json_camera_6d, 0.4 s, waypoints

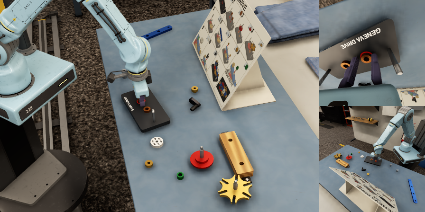R -66 -34 1612, 6 75 66, -20 -64 74, 31. Camera 1064, -7 -75 -66
{"arm": {"position": [-0.066, -0.034, 1.612], "rotation": [-0.977, 0.181, -0.113, -0.204, -0.636, 0.744], "gripper": 0.031}}

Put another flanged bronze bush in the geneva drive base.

{"arm": {"position": [-0.066, -0.057, 1.586], "rotation": [-0.977, 0.181, -0.112, -0.203, -0.636, 0.745], "gripper": 0.031}}
